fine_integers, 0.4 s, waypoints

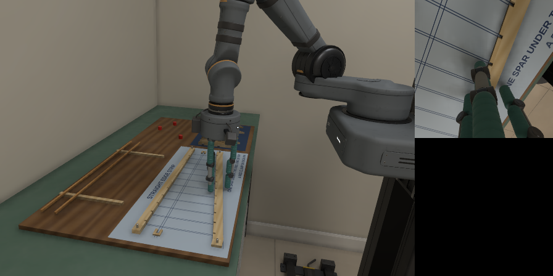R 437 63 834, 0 0 -100, -36 -93 0, 44. Base. Camera 331 786 1224, 18 -92 -34, -98 -20 4
43679,6323,83381,30868,-5766,3,4401,0,0,0

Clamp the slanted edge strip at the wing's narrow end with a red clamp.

46442,2806,87381,30269,-8455,60,3807,1,0,0
